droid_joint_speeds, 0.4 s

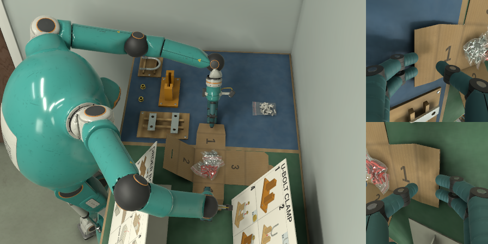R joints 92 118 -127 109 -35 35 -94, 297 -476 36, 29 43 -85, -46 -72 -52, 25, tips 0 -22 145, 12 20 146, -12 20 147. L joints 93 -2 -71 22 -67 76 -88, 498 -172 36, -28 -45 -85, -45 -72 53, 25, tips 0 22 146, 12 -20 146, -12 -21 147. Torso joints 472. Base. Camera -184 -1197 1557, 30 55 -78, 88 -48 0

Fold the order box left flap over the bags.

[-0.16, 0.03, 0.13, -0.03, 0.34, 0.06, -0.30, 0.87, 0.000, 0.000, 0.000, 0.000, 0.000, 0.000, 0.000, 0.000, 0.000, -0.01, 0.05, 0.08, 0.03, 0.07, 0.03, -0.04, 0.96, 0.000, 0.000, 0.000, 0.000, 0.000, 0.000, 0.000, 0.000, 0.000, -0.002, 0.000, 0.000, 0.000]
